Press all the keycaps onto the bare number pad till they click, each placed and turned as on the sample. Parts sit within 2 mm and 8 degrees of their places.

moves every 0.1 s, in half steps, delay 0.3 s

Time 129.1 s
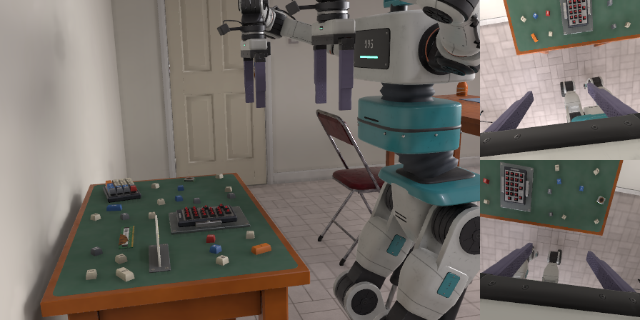C513 R509539593500600500481500598128e527482666 L548532515500600500481500598128e581481450

hold
B505500501
B516500503
B531500505
B545500507
B554500509
B557501510
B554501509
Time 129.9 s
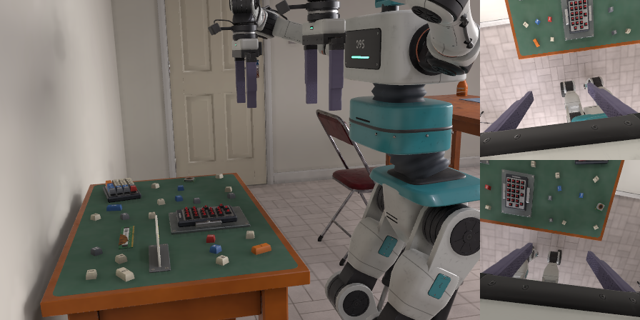C513 R500539591499600500480500598128e520482664 L540532512500600500480500598128e576481448

B547500508
B535500506
B520500503
hold
hold
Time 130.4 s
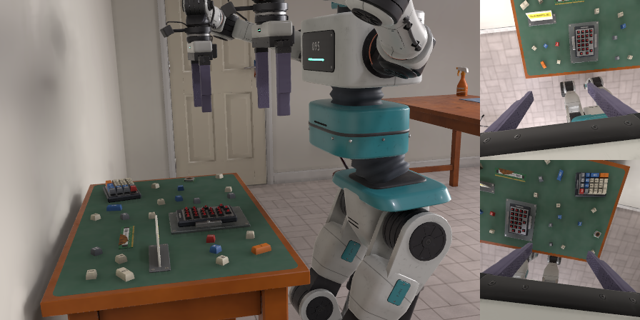C513 R471539581500600500477500597128e489482654 L513533504500600500477500597128e552481441

hold
hold
hold
hold
hold
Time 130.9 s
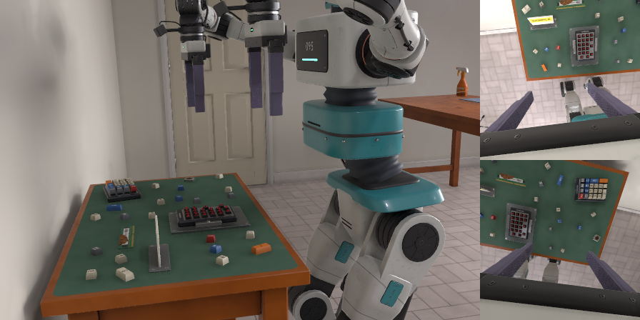C513 R469539580500600500477500597128e483482653 L511532503500600500477500597128e548481440

R481504511500504500460 L483512507500504500460
R459510524500508500460 L462528514500510500460
R430518541500514500460 L439546523500518500460
R409524553500516500500 L420560529500524500500
R400526557500518500500 L411566534500526500500
R399524559502520501460 L409568535501524503500
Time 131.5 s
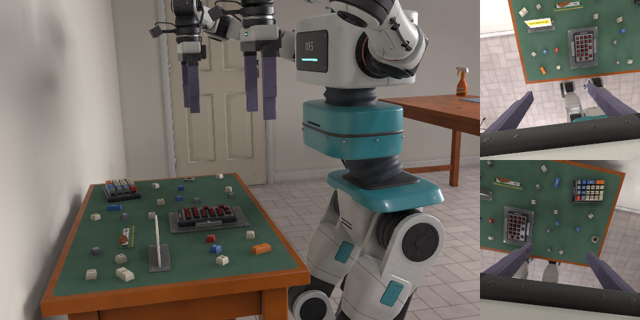C513 R464540582500600500480500598128e484483654 L507535505500600500480500598128e544482441

R401524560501520503460 L410566533500524504500e440528544
R400524557501520503462 L411566531501526503460e442528549
R399524559501518503500 L410566533501526503460e444530553
R400524557501518503500 L410568533501526503464e446534558
R398524556501520503500 L411568534501526503500e452534561
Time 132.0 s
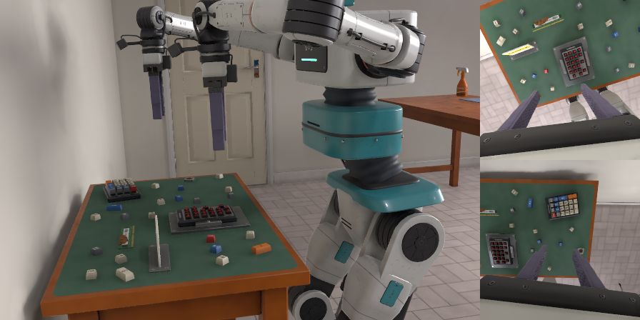C513 R441545596501600500495500600060e483489657 L487551513501600500500500600098e526489452

R404530553501520503500 L415566531500524504500
R432556537501518503500 L440564521500520504500
R461584521501518503500 L467558512501516503500
R481604506501520503500 L487542504501512503500
R491612500501520503500 L495526502501508503500
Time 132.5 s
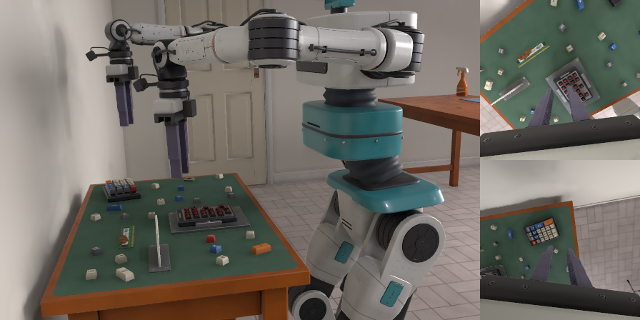C513 R412553614501600499515500599033e478493647 L461571523501600500526500596033e512499469

R496598500501516503500 L500512500
R497576501501512503500
R497550501499508502500
R497528501500504500500
R498512499
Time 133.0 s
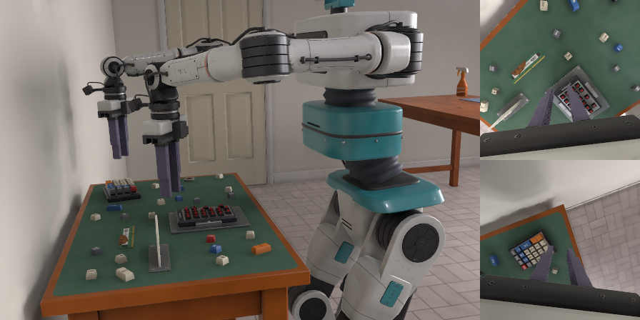C513 R407578617501600500531500595033e476506643 L456581524500600500536500593033e510505472

hold
hold
hold
R511496479499508502497e500486509 L516494481500496500500
R522492451501518503500 L536486460500490500500
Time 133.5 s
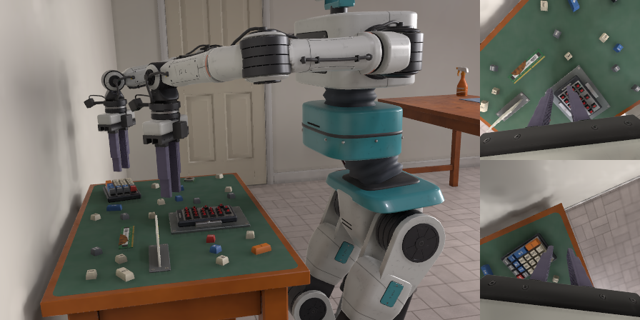C513 R406587617500600500536500593033e476510641 L456581524500600500536500593033e510504472

R538486420503528504500 L558478433500484500500
R548488396502536505500 L573472416500480500500e567476411
R553490386502540505500 L582470407501478498500
R557494383503542504500 L586472404499478497500
R556498385504542504500 L587476403499478497500
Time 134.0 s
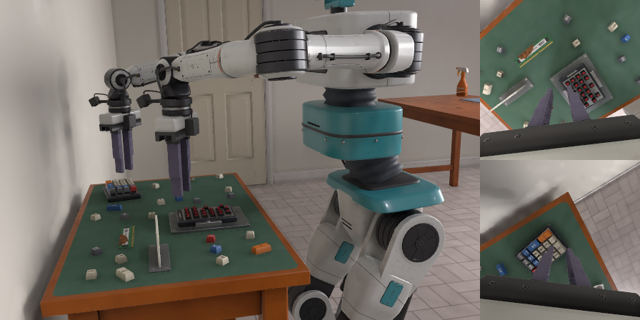C513 R412586604498600502550500587030e476506642 L466577514499600500527500596033e516503462

R554502384504542504500 L585480402499478497500
R553504386503542504500 L587484403499478497500e616496438
R555506386504542502500 L588488401499478497500e619498450
R555506386505542503500 L587492403499478497500
R554508388504540504500 L586494400499478497500
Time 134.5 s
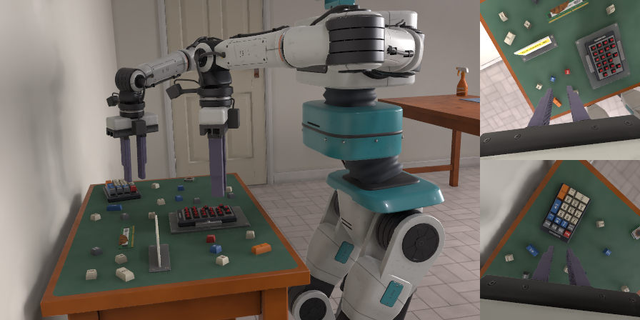C513 R426585572494600507579500561030e474504629 L488571487499600500507500600033e542499439

R544518412504534502500 L586496400499478497500
R530524441502526501500 L583496405500480500500
R514526471502518501500 L571498421498482499500
R505522489501510503500 L554502442499486497500
R498514499499504502500 L531508464499492497500
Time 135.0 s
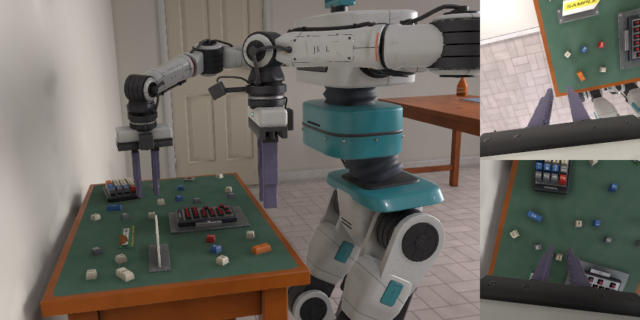C513 R439588544497599513596499529030e477506602 L512569460499600500486500599033e577502429

L513510482499494497500
L504508496
hold
L500500500
hold
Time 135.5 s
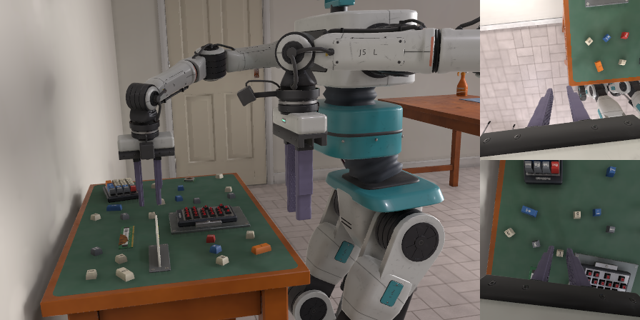C513 R441592542496599514597500522030e479509597 L522570449500600500476500597033e594504430

R500502500500500500496
R502514501500502500500
R504526502500506500500
R504528502
R502522501
R500514500
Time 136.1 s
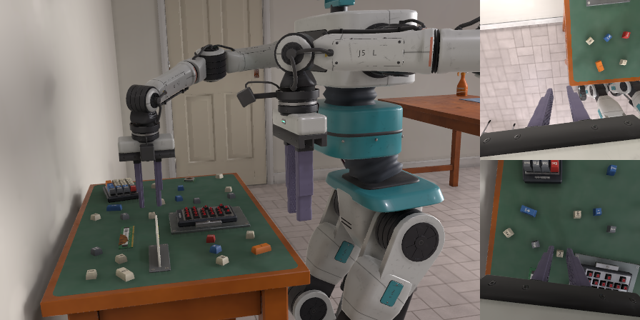C513 R441594542497599514598500521030e479510597 L522570449500600500476500597033e594504430

R501508498
hold
hold
R500500500500500500488
hold
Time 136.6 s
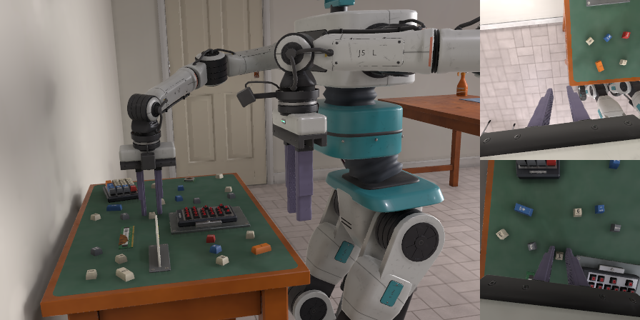C513 R441598542497599514598500520026e479513596 L522570449500600500476500597033e594504430

hold
hold
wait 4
R500482500
R503466499500496500500
R525460490500472500500
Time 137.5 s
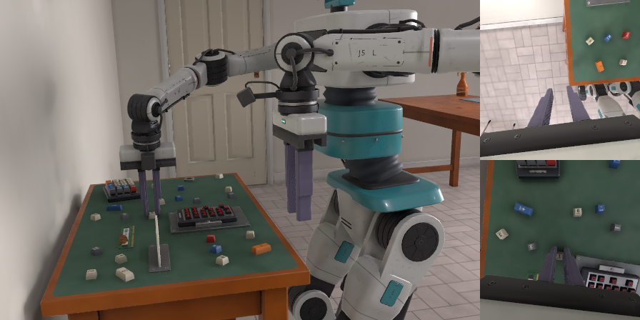C513 R441598542497599514598500520016e480513596 L522570449500600500476500597033e594504430

R548462479501444498500
R565462472501424498500
R576466469500416500500
R584480466500412500500
R590494463501410498500
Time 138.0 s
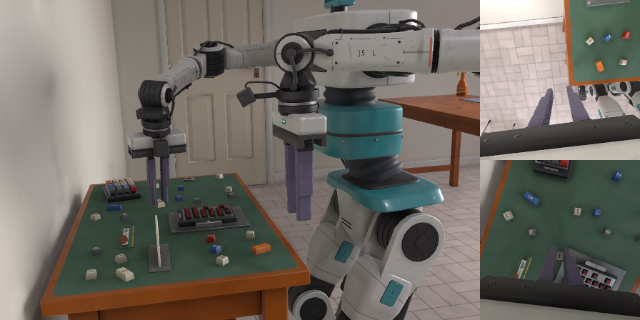C513 R448589539493599513588500547016e478507599 L522570449500600500476500597033e594504430

R592500459501410498500
R589500462501414498500
R572502467501426498500
R552506477501442498500
R531510487500462500500
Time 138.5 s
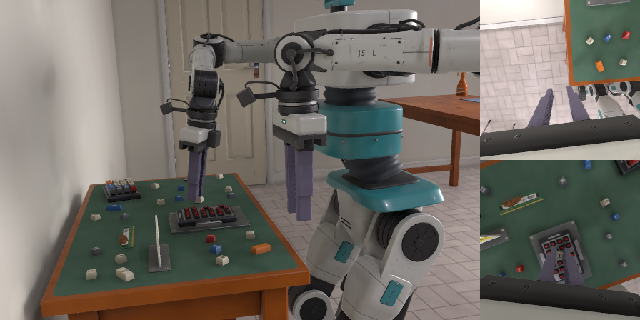C513 R469586530486599504531500595016e478502600 L522570449501600500476500597033e594504430

R514510494498480499500
R505506498499492497500
R500502500501498498500
hold
hold
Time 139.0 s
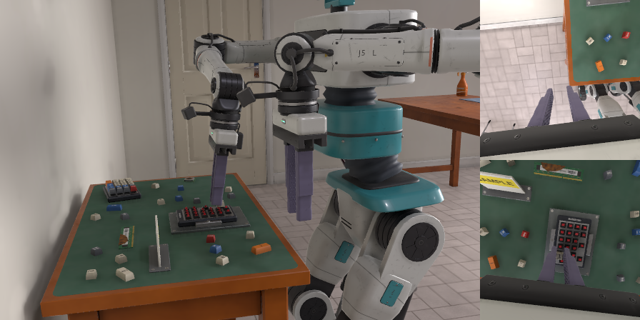C513 R482587524485599497483500598016e478502598 L522570449500600500476500597033e594504430

R500510500
R502516501
R502516501
R500510500
R498506499
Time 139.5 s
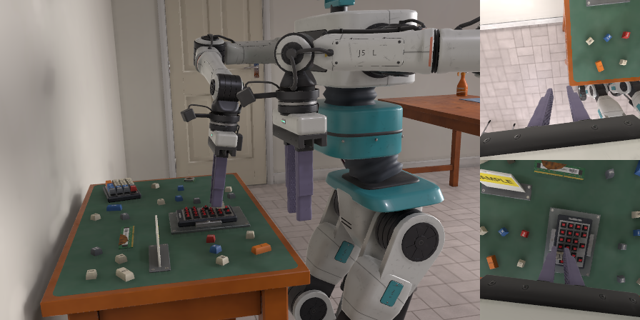C513 R482589524486599498483500598016e478503597 L522570449500600500476500597033e594504430

R500502500499500502506
hold
R499500502500500500500
hold
R500498500502500496500
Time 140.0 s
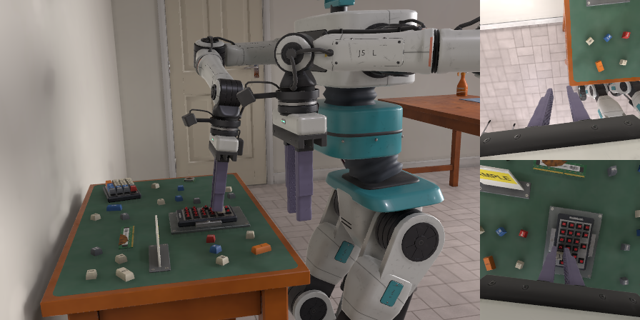C513 R482591524486599497482500598016e479504597 L522570449500600500476500597033e594504430

R511490501504500484500
R519484503505500473500
R513488502504500479500
R506496501
hold
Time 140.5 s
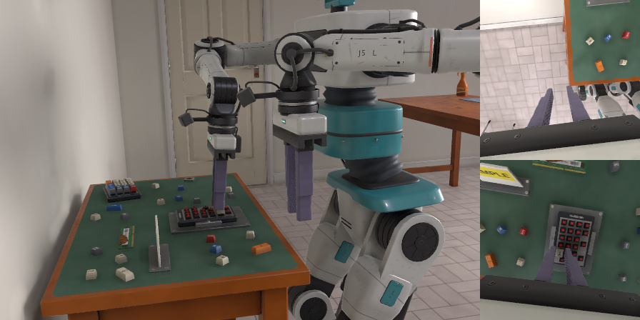C513 R484589524493600499482500598022e478505597 L522570449500600500476500597033e594504430

R500500500500500500478
hold
hold
hold
hold
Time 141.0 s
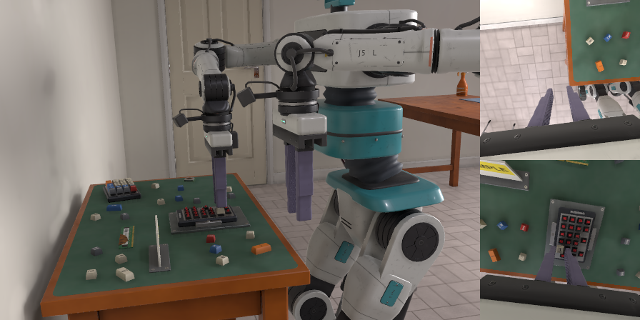C513 R485588525500600500482500598022e478506598 L522570449500600500476500597033e594504430

hold
hold
R500504500
R500510500
R500516500
R500518500
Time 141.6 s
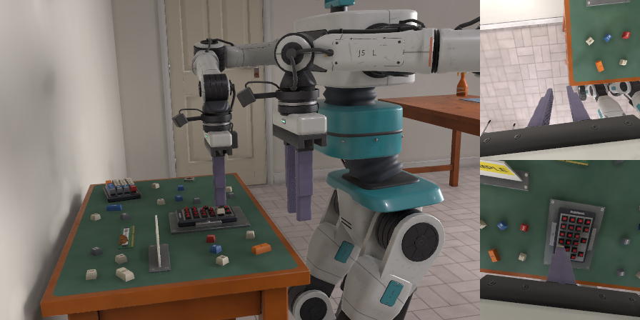C513 R485588525500600500482500598000e478506598 L522570449500600500476500597033e594504430

R500518500
R500522500
R500524500
R500526500
hold
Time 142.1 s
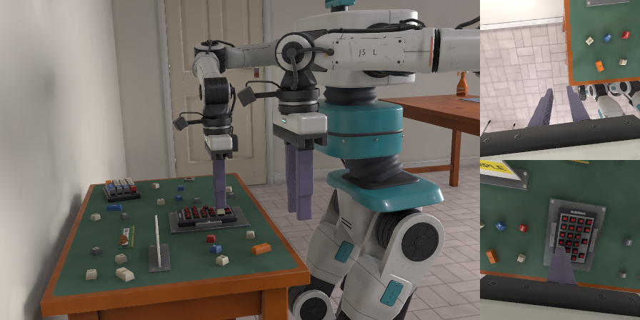C513 R485590525500600500483500598000e478507598 L522570449500600500476500597033e594504430

hold
R499504502
R499486506500500500531
R500474531499506502500
R502472564498512504500
R499482591499516506500
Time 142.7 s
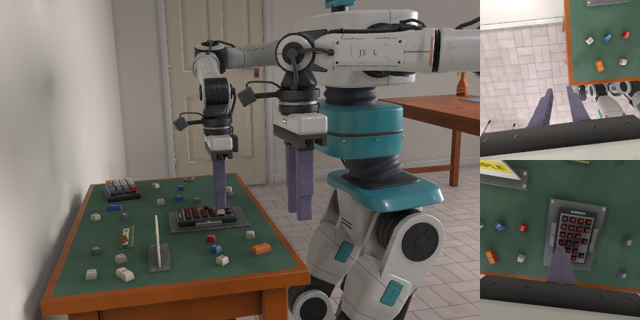C513 R485590525500600500482500598000e478507597 L522570449500600500476500597033e594504430

R499490609499518506500
R500494616499518506500e491474603
R499498618502518505500
R501506619502520505500
R501512619502520505500
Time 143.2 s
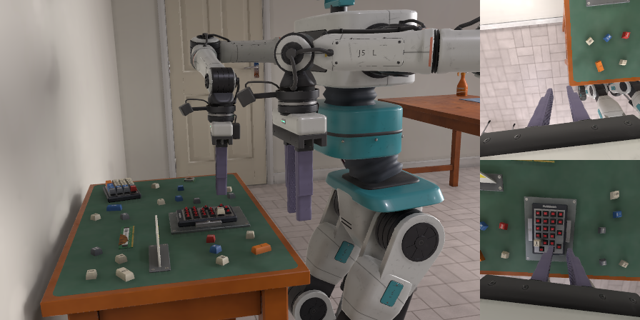C513 R485585543495600499494501600031e474501616 L522570449500600500476500597033e594504430

R499516618504518506500
R499518614504518506500
R500518594502516505500
R500516572503512504500
R501514543504508502500
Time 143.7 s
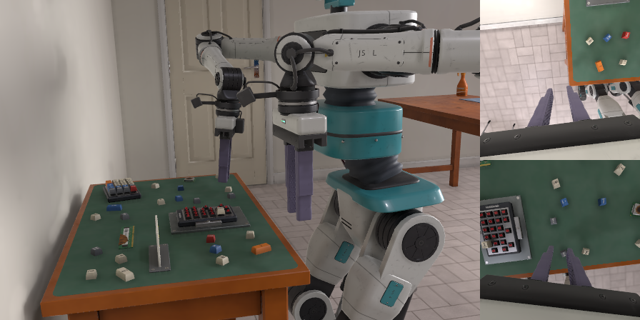C513 R485587572490599500509501600031e477499645 L522570449500600500476500597033e594505430

R500514518504506502500
R499508506
hold
R500500500
hold
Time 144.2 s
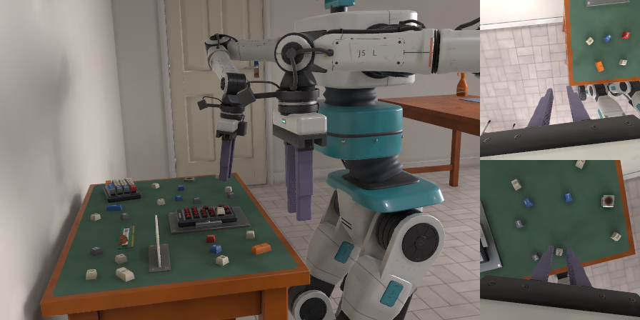C513 R485591592486599503521500598031e483501660 L522570449500600500476500597033e594505430

R500504500500500500495
R498516499500498500500
R499528497500496500500e495506493
R499528497
R498522499
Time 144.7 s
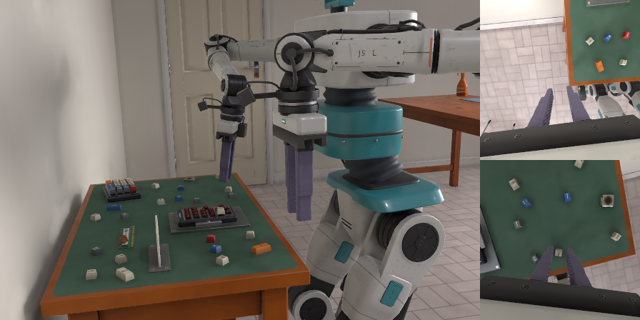C513 R485592592485599503522500598031e483501660 L522570449500600500476500597033e594505430

R500514500
R500508500
hold
hold
R500500500500500500488
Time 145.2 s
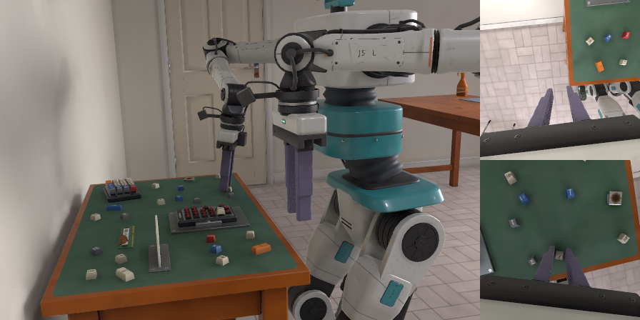C513 R485598592485599503520500598026e482504658 L522570449500600500476500597033e594504430

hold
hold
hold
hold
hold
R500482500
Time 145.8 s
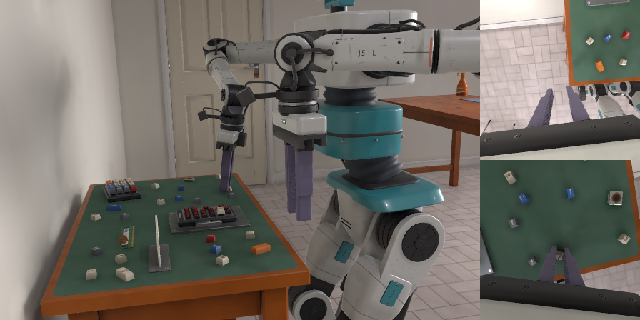C513 R485598592485599503520500598016e482504658 L522570449500600500476500597033e594504430

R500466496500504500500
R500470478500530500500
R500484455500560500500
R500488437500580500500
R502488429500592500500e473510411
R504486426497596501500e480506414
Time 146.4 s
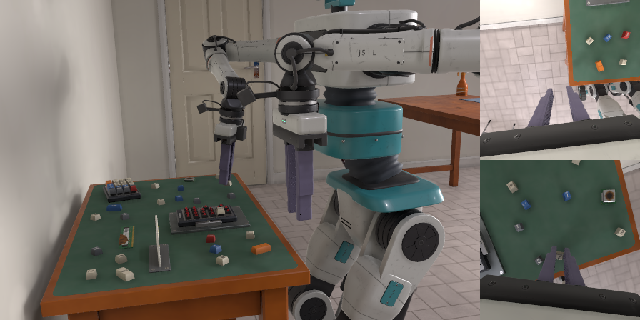C513 R485593588486599505535500594017e481502656 L522570449500600500476500597033e594504430

R505486424497596501500e487510419
R505486424498596499500e492508422
R502486425500596500500e497510427
R503486423499596502500e500510433
R505486424499596502500
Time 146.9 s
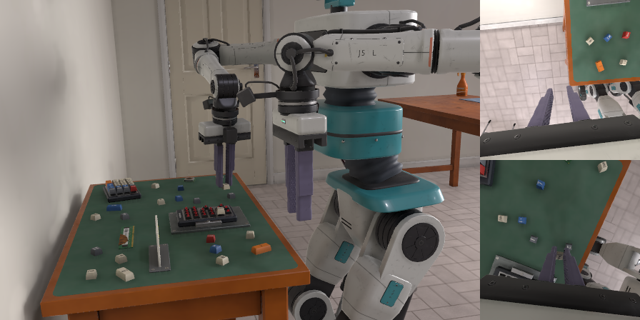C513 R486589569495599514594500533016e474505633 L522570449500600500476500597033e594504430

R504490421499596502500
R502494420499596502500
R502498420499598502500
R501500422497594501500
R501504436497580501500
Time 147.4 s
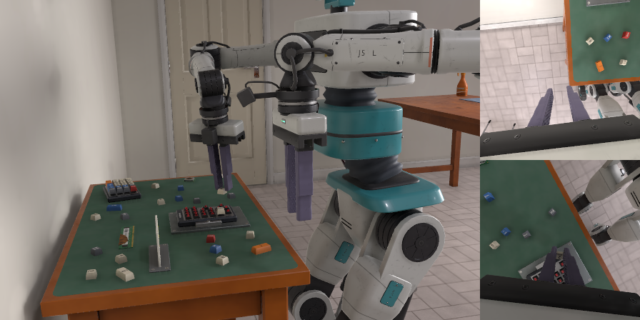C513 R486586550507599514588500453016e475507614 L522570449500600500476500597033e594505430

R500506455499564502500
R500508473499542502500
R500508487499524502500
R499506497
R500502500498502499500
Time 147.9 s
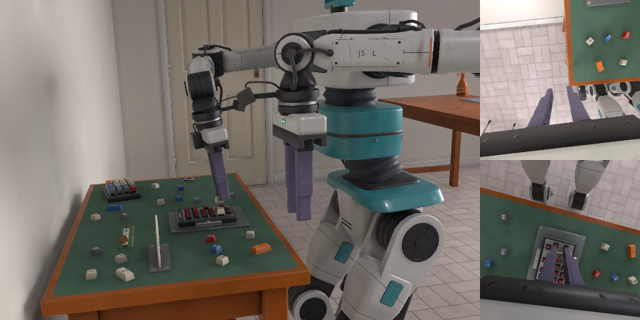C513 R486586531514599505528500404016e477510603 L522570449500600500476500597033e594505430

hold
hold
hold
R500504500
R500510500
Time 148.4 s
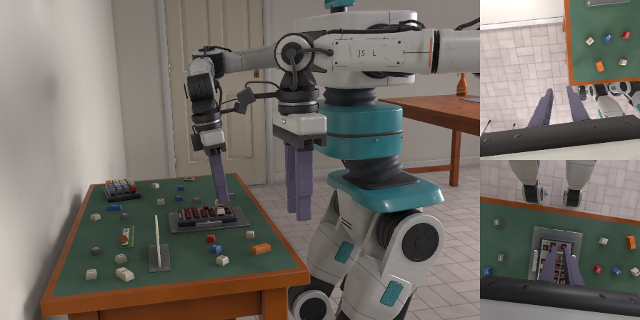C513 R486588530515599502518500402016e477511603 L522570449500600500476500597033e594505430

R500512500
R500508500
R500506500
R500504500502500501506
hold
hold
